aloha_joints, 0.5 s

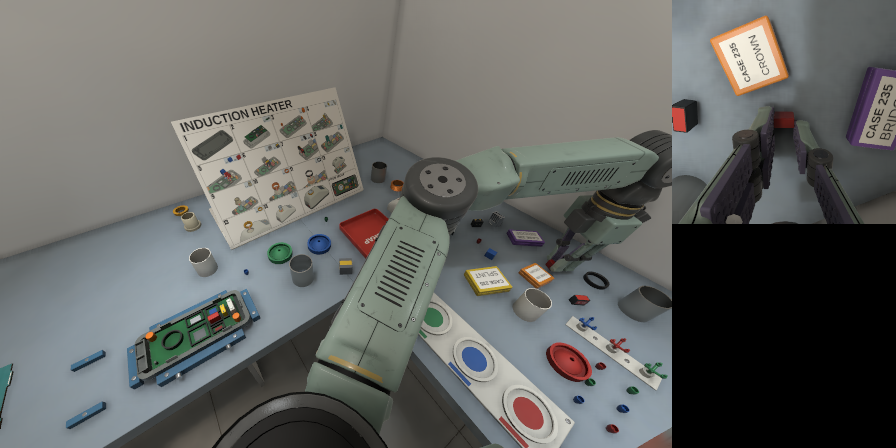R joints 41 105 93 63 75 94 2, 407 -612 28, 0 0 -100, 96 -28 0, 17. Torso joints 583. Base. Camera 234 -27 468, 69 -24 -68, -32 -95 0
[0.719, 1.827, 1.624, 1.105, 1.315, 1.636, 0.032, 0.14, 0.583, 0.000, 0.000, 0.000]

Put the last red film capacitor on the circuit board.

[0.578, 1.934, 1.523, 1.255, 1.235, 1.722, 0.069, 0.11, 0.583, 0.000, 0.000, 0.000]
